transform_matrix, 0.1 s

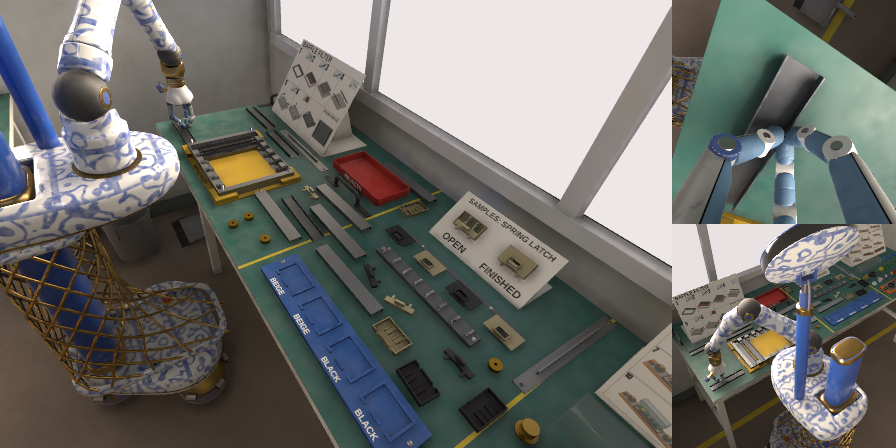R 333 381 9, 1 1 -100, 100 0 1, 0, tips 0 -8 146, 6 4 146, -5 4 146. Base. Camera 89 -990 677, 43 62 -66, 85 -53 6
matrix: -0.005 1.000 0.008 0.333 1.000 0.005 0.007 0.381 0.007 0.008 -1.000 0.009; gripper: 0.000; thumb: 0.000 -0.008 0.146; index: 0.006 0.004 0.146; middle: -0.005 0.004 0.146
base: 0.000 0.000 0.000

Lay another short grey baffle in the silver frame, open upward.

matrix: -0.007 1.000 0.009 0.333 1.000 0.007 0.006 0.382 0.006 0.009 -1.000 0.017; gripper: 0.015; thumb: 0.000 0.009 0.135; index: -0.015 -0.009 0.130; middle: 0.016 -0.009 0.129
